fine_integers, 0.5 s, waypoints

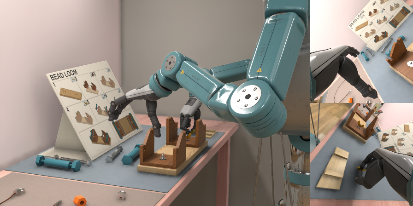R 444 -306 -1, 0 0 -100, 35 94 0, 4, tips 18 32 106, 19 58 109, 7 44 69. L 431 240 153, 21 -4 -98, -96 17 -21, 96, tips 15 24 116, 21 -117 118, 4 -118 119. Base. Camera -91 1437 471, 36 -92 -19, -93 -36 0
44428,-30581,-100,5567,30918,-40,386,1803,3226,10634,1854,5830,10877,668,4394,6902,43059,23991,15266,-19295,22929,-2427,9600,1522,2376,11646,2143,-11702,11757,408,-11789,11878,0,0,0

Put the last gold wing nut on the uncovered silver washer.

44428,-30577,-117,5569,30918,-36,1304,1703,2751,10648,1754,6637,10821,667,4396,7267,43056,23991,15268,-19293,22927,-2426,9600,1526,2387,11641,2146,-11712,11709,416,-11733,11867,-5,-7,0
